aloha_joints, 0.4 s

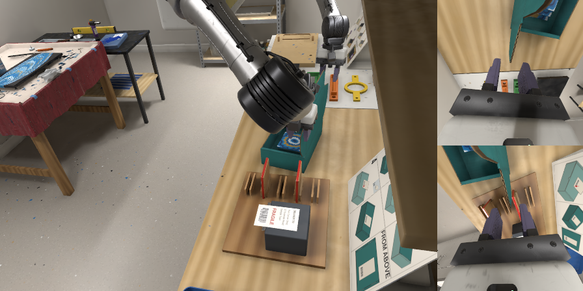R joints 62 45 -118 125 40 -55 16, 288 -152 1066, 3 21 -98, 99 -17 0, 35. L joints 52 53 -96 115 58 -59 -31, 349 204 1065, -4 -20 -98, -99 17 0, 35. Torso joints 749. Base. Camera 385 -992 1688, -31 73 -61, 95 30 -12
[0.909, 0.917, -1.681, 2.009, 1.019, -1.024, -0.546, 0.38, 1.089, 0.787, -2.053, 2.177, 0.698, -0.965, 0.280, 0.38, 0.749, 0.000, 0.000, 0.000]

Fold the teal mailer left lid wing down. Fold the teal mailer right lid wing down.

[0.873, 0.861, -1.718, 1.919, 0.975, -0.961, -0.541, 0.38, 1.024, 0.734, -2.052, 2.070, 0.662, -0.917, 0.277, 0.38, 0.748, 0.000, 0.000, 0.000]
